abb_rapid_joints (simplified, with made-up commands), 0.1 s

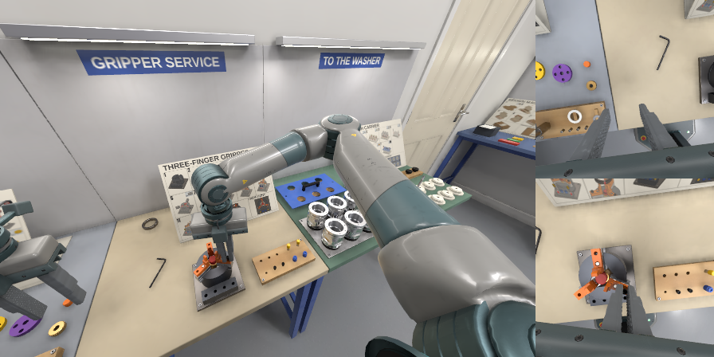R joints 98 25 -98 124 -87 82 -67, 457 -53 108, 0 0 -100, -26 -97 0, 8. L joints 104 61 -95 130 -81 91 -111, 460 295 161, 0 0 -100, 0 -100 0, 54. Torso joints 664. Base. Camera 136 -35 587, 75 -34 -57, -41 -91 0
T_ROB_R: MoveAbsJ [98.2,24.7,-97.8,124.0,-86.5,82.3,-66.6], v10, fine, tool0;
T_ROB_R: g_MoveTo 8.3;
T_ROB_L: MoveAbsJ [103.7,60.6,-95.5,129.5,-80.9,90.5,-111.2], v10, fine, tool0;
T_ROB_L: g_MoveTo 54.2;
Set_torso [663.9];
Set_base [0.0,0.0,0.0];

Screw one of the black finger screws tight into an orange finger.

T_ROB_R: MoveAbsJ [98.1,24.7,-97.9,124.1,-86.8,82.2,-66.5], v20, fine, tool0;
T_ROB_R: g_MoveTo 0.2;
